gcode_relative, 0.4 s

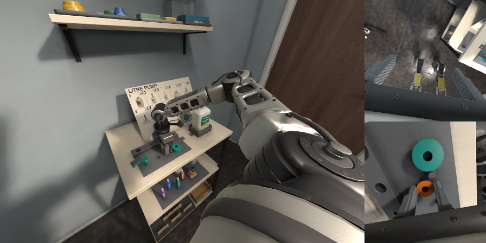R 440 -329 24, 0 0 -100, -97 26 0, 32. L 477 139 333, 0 0 -100, 0 -100 0, 110. Base. Head -49 34. Camera 98 -67 471, 55 -63 -55, -76 -66 0

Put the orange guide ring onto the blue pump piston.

T1 G91 G1 X-0.9 Y-10.1 Z50.8 A0.0 B0.0 C0.0 S28.4
